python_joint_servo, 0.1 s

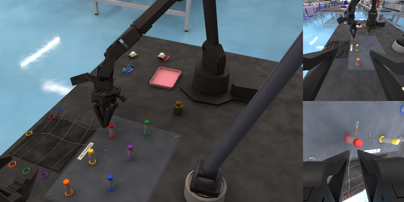R joints 43 13 113 29 40 21, 327 -132 40, 0 42 -91, -3 91 42, 16. L joints 17 4 120 79 70 56, 357 183 180, -9 -93 -35, -99 12 -6, 66. Camera -17 511 677, 23 -76 -61, -96 -30 0
right.servo_j([0.757, 0.232, 1.977, 0.498, 0.690, 0.373])
right.gripper.move(0.016)
left.servo_j([0.297, 0.078, 2.093, 1.379, 1.214, 0.973])
left.gripper.move(0.066)

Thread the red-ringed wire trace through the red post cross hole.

right.servo_j([0.756, 0.226, 1.977, 0.498, 0.702, 0.373])
